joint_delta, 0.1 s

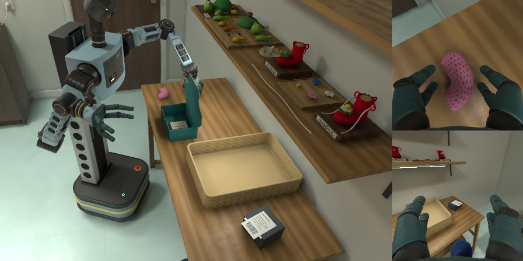R joints -21 36 75 140 -106 64 -90, 382 -483 406, 99 -9 -7, -9 -100 -1, 112, tips 19 -66 131, 19 66 131, -19 66 131, -19 -66 131. L joints 98 60 -124 106 -115 86 50, 441 400 34, 1 51 -86, 100 -3 0, 78, tips 19 47 131, 19 -47 131, -19 -48 131, -19 47 131. Torso joints 650. Base. Camera 783 -1213 1070, -14 75 -64, 97 24 7

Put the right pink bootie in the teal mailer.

R500500500500500500500500 L486499497493489485503501t500500500i500500500r500500500 B500500500
